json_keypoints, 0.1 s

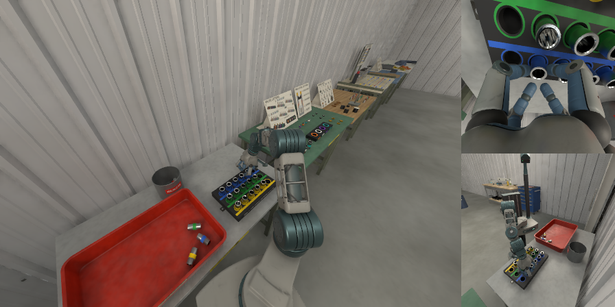R 624 -227 872, 20 14 -97, 24 95 19, 31, tips 0 -31 158, 33 0 158, 0 19 153, -17 0 152. Base. Camera 19 129 1562, 72 -31 -63, -39 -92 0
{"arm": {"points": [600.1, -243.8, 988.4, 618.1, -251.0, 867.3, 630.3, -202.9, 876.8], "thumb": [0.0, -30.8, 158.0], "index": [33.2, 0.0, 157.6], "middle": [0.0, 18.7, 152.5], "ring": [-17.3, 0.0, 152.5]}, "base": [0.0, 0.0, 0.000]}

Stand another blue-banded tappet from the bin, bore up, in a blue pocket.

{"arm": {"points": [600.1, -244.0, 987.1, 616.9, -256.1, 865.1, 631.5, -198.5, 876.4], "thumb": [0.0, -35.7, 156.9], "index": [37.5, 0.0, 157.5], "middle": [0.0, 26.3, 153.5], "ring": [-25.4, 0.0, 153.5]}, "base": [0.2, 0.1, 0.000]}
